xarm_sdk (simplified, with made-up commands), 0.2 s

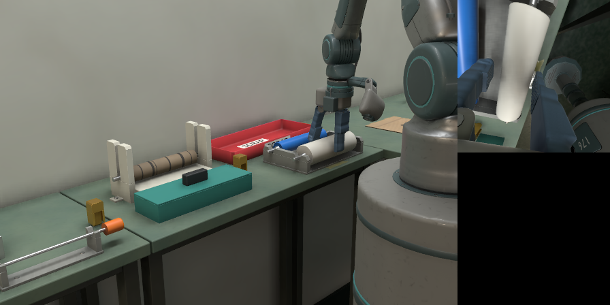R 437 -247 48, 1 0 -100, -100 1 -1, 68. Base. Camera -365 861 454, 71 -64 -30, -68 -73 -3
arm.set_servo_cartesian([436.7, -246.8, 47.7, -179.5, 0.0, -90.5])
arm.set_gripper_position(642)
base.move(0.0, 0.0, 0.0)

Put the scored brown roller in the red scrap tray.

arm.set_servo_cartesian([440.4, -237.2, 91.8, -179.6, -0.1, -90.5])
